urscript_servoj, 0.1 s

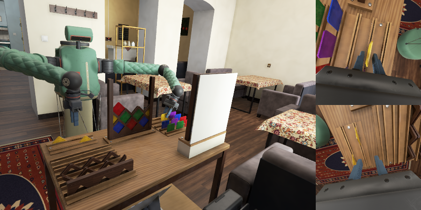R joints 105 31 -110 79 -75 81 127, 924 -162 154, 0 0 -100, 99 15 0, 36. L joints 90 71 -99 94 -64 67 114, 777 484 49, 7 -48 -87, -99 -15 0, 24. Torso joints 520. Base. Camera 1873 -270 554, -81 50 -31, 50 86 8
servoj([1.8375, 0.5361, -1.9186, 1.3830, -1.3075, 1.4081, 2.2099]) # right
rq_move(171) # right
servoj([1.5760, 1.2321, -1.7346, 1.6346, -1.1175, 1.1627, 1.9887]) # left
rq_move(199) # left
set_torso([0.520])
set_base([0.000, 0.000, 0.0000])

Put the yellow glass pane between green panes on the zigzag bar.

servoj([1.5758, 1.2318, -1.7344, 1.6342, -1.1162, 1.1632, 1.9887]) # left
rq_move(255) # left
set_base([0.000, 0.000, 0.0001])
